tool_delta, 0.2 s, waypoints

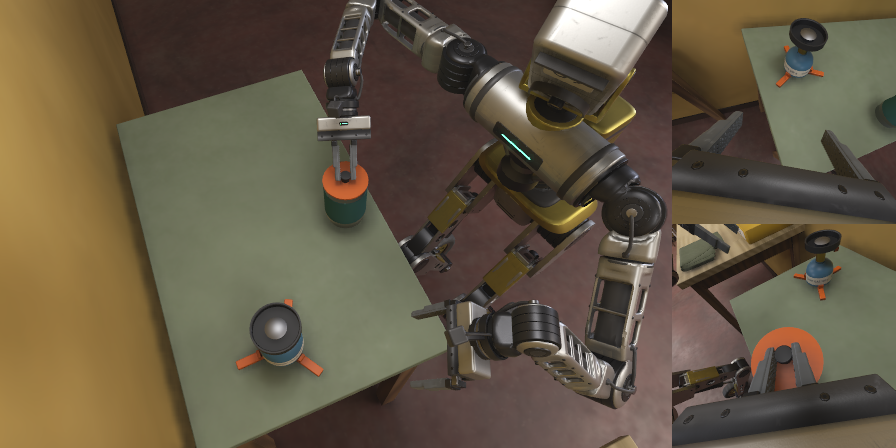R 20 801 577, 5 64 -77, -100 0 -6, 22. L 143 789 201, -66 75 7, 10 0 100, 110. Base. Camera 961, 0 87 49, 100 0 0

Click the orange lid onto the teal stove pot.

R497500503500500500478 L511553515493503507501
